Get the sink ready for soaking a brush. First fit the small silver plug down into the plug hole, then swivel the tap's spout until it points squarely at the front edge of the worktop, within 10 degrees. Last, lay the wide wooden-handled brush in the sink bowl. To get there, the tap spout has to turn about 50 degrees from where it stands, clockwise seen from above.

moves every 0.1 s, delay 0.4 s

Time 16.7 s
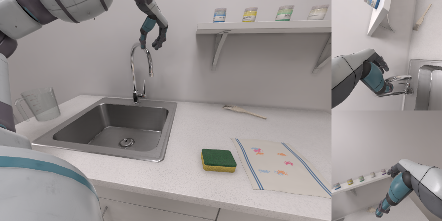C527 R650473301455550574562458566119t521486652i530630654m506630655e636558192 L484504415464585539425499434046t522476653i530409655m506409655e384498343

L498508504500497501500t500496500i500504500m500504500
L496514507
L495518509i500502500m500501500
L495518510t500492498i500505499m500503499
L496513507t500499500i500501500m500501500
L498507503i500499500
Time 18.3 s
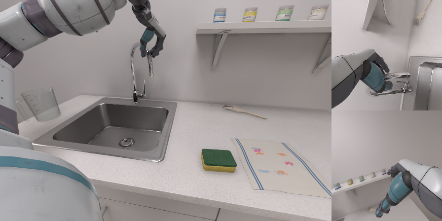C527 R650473301455550574562458567119t521486652i530630654m506630655e636558192 L482512419463585538427498432029t522467653i530417654m506418655e383505345

L499500500t501482494i499511496m500504497
L495500497500503500500t501485496i499509497m500504498
L491500493500507500500i500510497m500505498
L487499490500510500500t501486496i500511497e484519494
L484499488500512500500e480509485
L481499487500513501500t501487496i500510497e475503477
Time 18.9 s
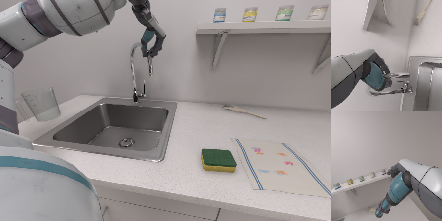C527 R650473301455550574562458566119t521486652i530630654m506630655e636558192 L481513419463585538427498432017t522460653i530422654m506423654e383505345

L477499486500516500500e471504471
L473499486500518500500t501488497
L470499487499519500500
L470499488499519500500
L470500490499519501500i499509498m501504499
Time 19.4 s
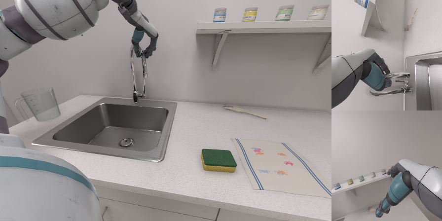C527 R650473301455550574562458567119t521486652i530630654m506630655e636558192 L474512414471584545414498448017t522460653i530422655m505423654e374512340

L470500493499518501500t501488497
L470499495499518501500i499508498
L470499497499518500500t502489497
L473499499500517500500t502490498i500507498
L477499500500514501500t502491498i500506498m500503499
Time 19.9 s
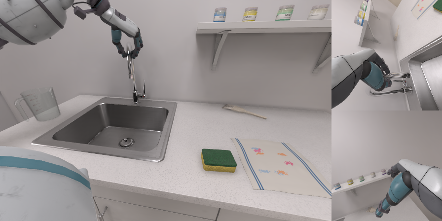C527 R650472301455550574562458567119t521486652i530630654m506630655e636558192 L459512409488584552402498480017t521461653i530423655m506423654e360519325

L484499500499510501500t502492498
L490499499499506501500t501495499i500504499m500502499
L495498498t500499500i500501500m500501500
Lt500501500i500499500m500499500
L499498498
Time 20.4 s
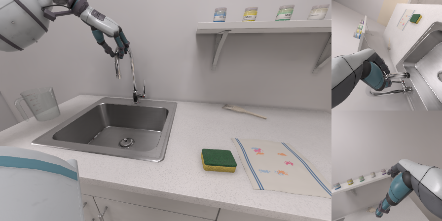C527 R650472301455550574562458567119t521486652i530630654m506630655e636558192 L447512408504584554400499510018t521461653i529423655m506423655e355527320

L500497498t500501500i500499500m500499500
L500494497i500498500
L499489493t500504500i500496500m500496499
L498481488t501507500i500493500m500492499
L498476485t501509500i500492500m500491500
